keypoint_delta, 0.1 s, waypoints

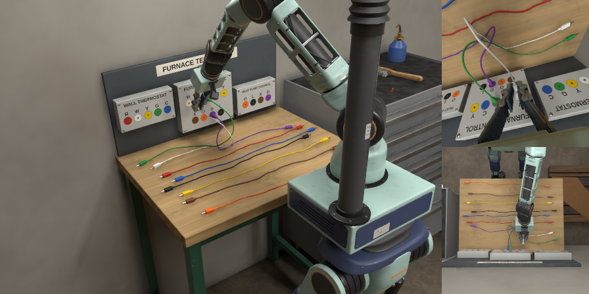R -119 618 1443, -30 82 49, -85 -1 -52, 11. Base. Camera 785, -3 48 88, 100 6 0

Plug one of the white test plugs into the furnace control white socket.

R490500515491500494509500506 B500500500
